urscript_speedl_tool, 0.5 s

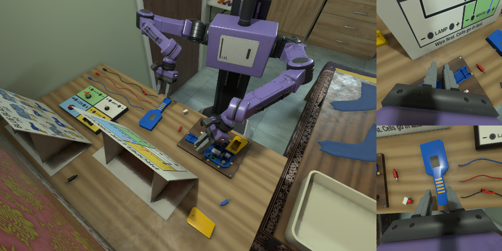R -119 622 709, -22 90 -37, -86 0 51, 37. L 49 619 400, -59 79 -17, -26 1 96, 17. Base. Camera 707, 1 78 63, 100 -1 0

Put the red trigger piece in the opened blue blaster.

speedl(in_tool([-0.047, 0.174, -0.012, 0.62, 0.23, -1.11]), a=5) # right
rq_move(155) # right
speedl(in_tool([0.000, 0.000, 0.000, 0.00, 0.00, 0.00]), a=5) # left
rq_move(209) # left
set_base([0.000, 0.000, 0.000])
